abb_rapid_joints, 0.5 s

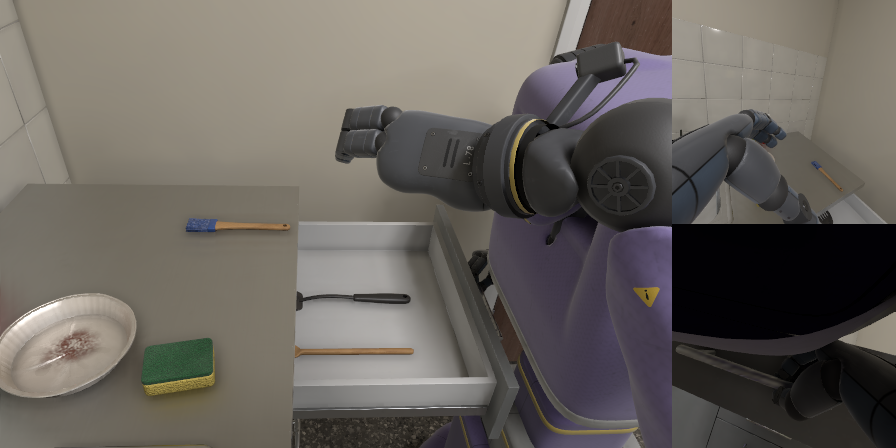R joints -12 55 -75 111 -107 -61 151, 190 -167 30, 55 54 -64, 77 -2 64, 0, tips 16 35 104, 26 45 105, 7 45 105. L joints 64 48 -13 115 88 -78 57, 465 206 534, 1 -78 -63, -97 14 -20, 83, tips 17 11 104, 26 -92 107, 7 -92 107. Torso joints 376. Camera 549 584 729, -6 -81 -58, -100 5 4
T_ROB_R: MoveAbsJ [-11.5,54.6,-75.1,111.3,-107.1,-60.8,150.9], vmax, fine, tool0;
T_ROB_R: g_MoveTo 0.0;
T_ROB_R: Set_thumb [16.3,34.9,103.8];
T_ROB_R: Set_index [26.3,44.9,104.7];
T_ROB_R: Set_middle [7.2,44.9,104.7];
T_ROB_L: MoveAbsJ [64.1,48.0,-13.2,115.4,87.6,-78.3,57.0], vmax, fine, tool0;
T_ROB_L: g_MoveTo 82.6;
T_ROB_L: Set_thumb [16.7,10.8,104.2];
T_ROB_L: Set_index [26.3,-91.8,106.6];
T_ROB_L: Set_middle [7.2,-91.8,106.6];
Set_torso [375.8];

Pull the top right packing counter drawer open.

T_ROB_R: MoveAbsJ [-12.2,55.6,-75.5,112.8,-107.9,-61.3,150.8], vmax, fine, tool0;
T_ROB_R: Set_thumb [16.0,32.9,104.0];
T_ROB_R: Set_index [26.3,46.4,104.7];
T_ROB_R: Set_middle [7.2,46.4,104.7];
T_ROB_L: MoveAbsJ [64.0,48.0,-13.1,115.5,87.6,-78.2,56.9], vmax, fine, tool0;
